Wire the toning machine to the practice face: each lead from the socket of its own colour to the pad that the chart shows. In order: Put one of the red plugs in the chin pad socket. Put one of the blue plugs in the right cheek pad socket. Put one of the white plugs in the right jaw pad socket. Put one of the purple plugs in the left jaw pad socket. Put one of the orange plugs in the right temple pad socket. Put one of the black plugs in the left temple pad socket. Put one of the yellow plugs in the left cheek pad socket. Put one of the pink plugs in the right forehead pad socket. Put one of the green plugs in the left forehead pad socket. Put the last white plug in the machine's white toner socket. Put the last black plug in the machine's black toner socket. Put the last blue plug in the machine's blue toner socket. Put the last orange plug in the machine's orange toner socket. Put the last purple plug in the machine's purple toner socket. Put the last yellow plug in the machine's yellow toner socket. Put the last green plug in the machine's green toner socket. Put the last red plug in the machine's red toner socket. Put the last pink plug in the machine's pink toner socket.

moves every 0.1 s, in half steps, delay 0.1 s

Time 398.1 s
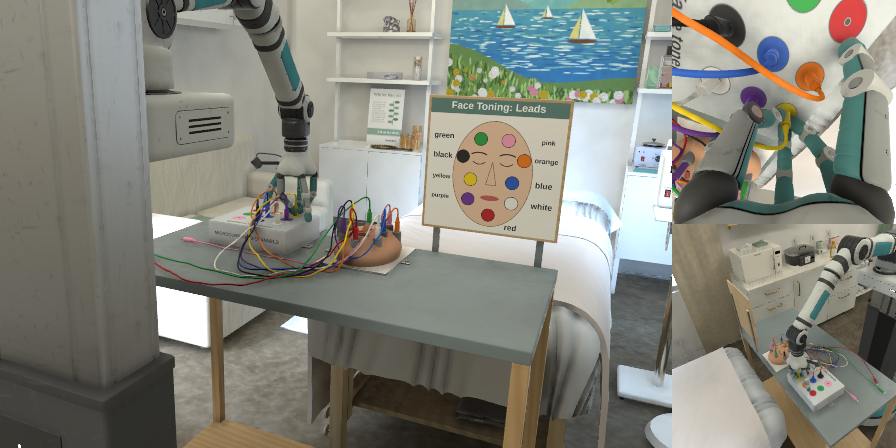C515 R475593617500600501575499566005t500490645i589471645m507510645r495508645l411471645e453468540

hold
R500530492
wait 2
R498520493
R500512494
R501506496
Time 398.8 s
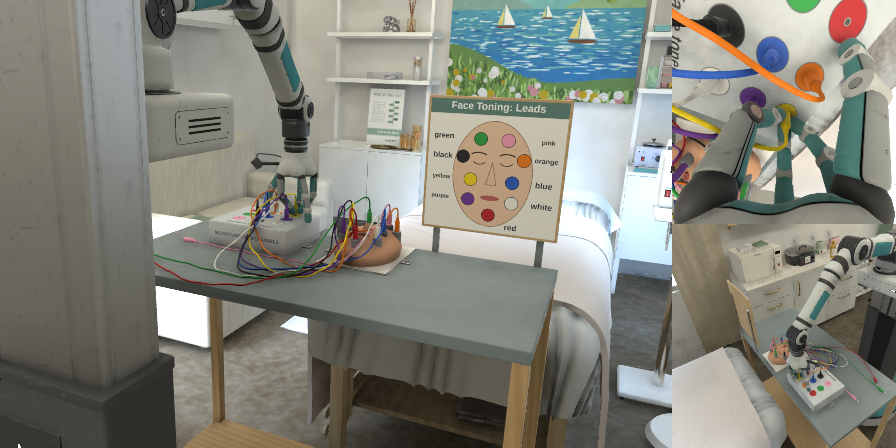C515 R475593617500600501575499566005t500490645i589471645m507510645r495508644l411471645e453467540

R500498497t500521485m488482486r511484487
R500498497t500508495m495494496r504494496
Rt500500499m500500499r500500499
Rt500500499m500501500r500501500
Rt500500499
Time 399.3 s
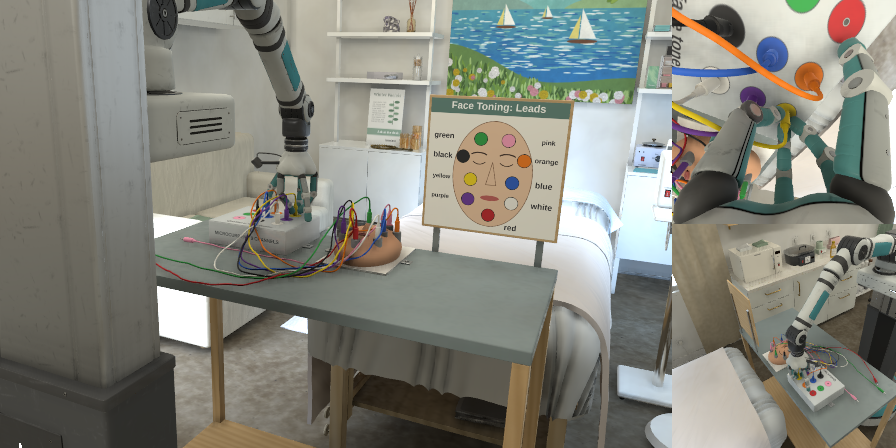C515 R475593618500600500575500566010t500488645i589471645m508512646r493510645l411471645e453467540

Rm500500499r500500499
Rt500498500m502502500r499502500
Rt500497500r498503500
Rt500497500m502502500r498503500
Ri508497496l492497496
Rt500498501i515495491r498502501l487496492
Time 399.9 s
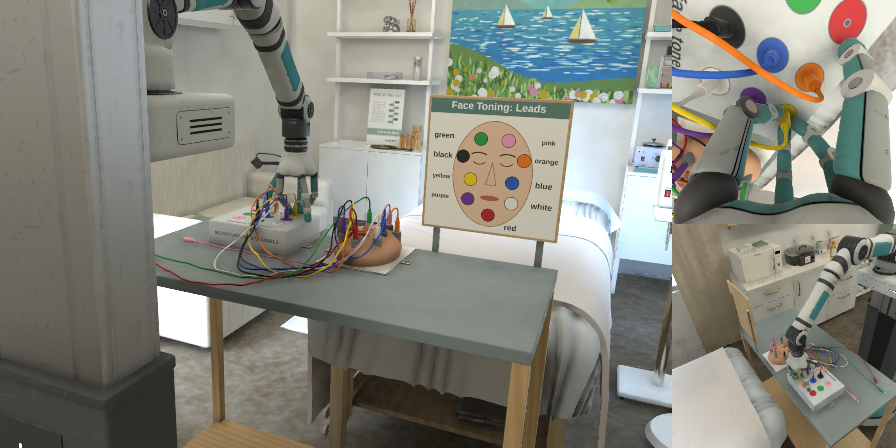C515 R475593617500600500575500566016t500484645i594469643m510514646r491513645l407470643e453467540

Rt500497502i515495491m501501501l487496492
Ri512496491m501501501r498502502l487496491
Ri509497492l490497493
Ri504499496l492497494
R501494496i503499497l494498495
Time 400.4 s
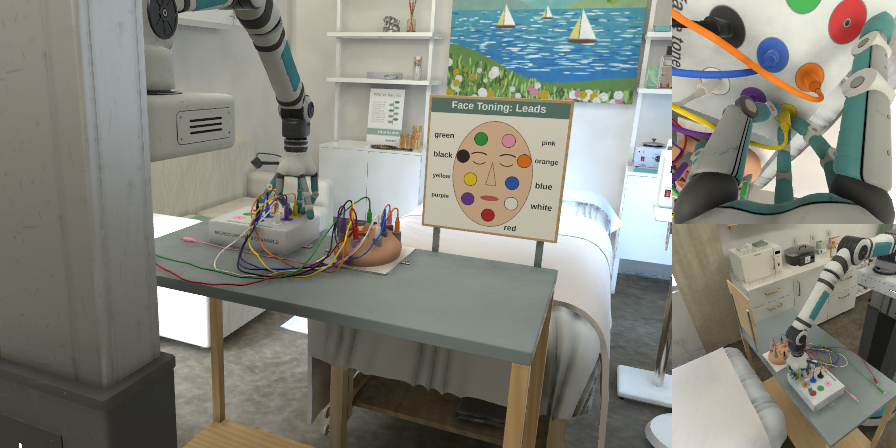C515 R475593617500600500575500566021t500482647i607465635m511515646r489515647l391465632e453467540

R501478496
R500458497
R496428496
R486412489500498500500
R458430474500492500500
